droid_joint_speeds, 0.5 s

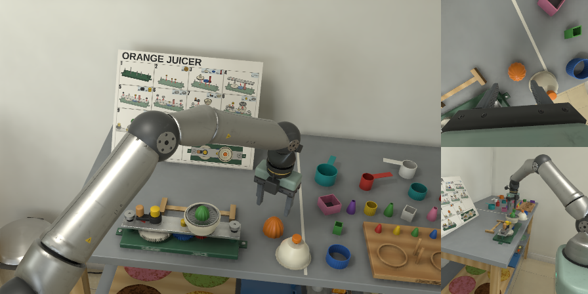R joints 33 50 -20 67 18 65 -29, 509 -454 99, 1 0 -100, -42 -91 -1, 69. Torso joints 532. Base. Camera -473 -351 990, 81 4 -59, 9 -99 5

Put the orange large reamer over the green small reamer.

[0.03, 0.17, 0.02, -0.09, 0.00, -0.05, 0.00, 0.38, 0.000, 0.000, 0.000, 0.000]
